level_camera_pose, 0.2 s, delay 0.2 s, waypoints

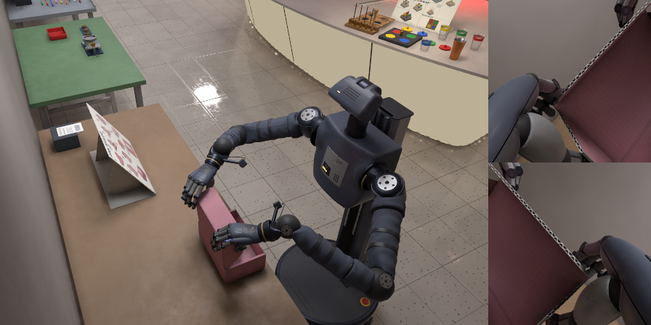R -134 1046 1030, -24 88 -41, -44 -48 -76, 64, tips 17 8 125, 21 86 126, 4 86 126, -12 87 122, -27 89 109. L -30 1047 842, -48 88 2, 88 48 -5, 64, tips 18 -7 125, 21 -87 126, 4 -86 126, -12 -86 122, -27 -88 110. Base. Camera 2045, 2 64 77, 100 -3 0
R467761507476588459456452424064t500500500i500500500m500500500r500500500l500500500 L493762460452588502588548495064t500500500i500500500m500500500r500500500l500500500 B500500500

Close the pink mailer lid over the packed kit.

R471763507482588456467453418041t499519498i500490499m500494499 L494763465454588509587547483044t498488500i500507500m500504500r500505500l500505500 B499500500
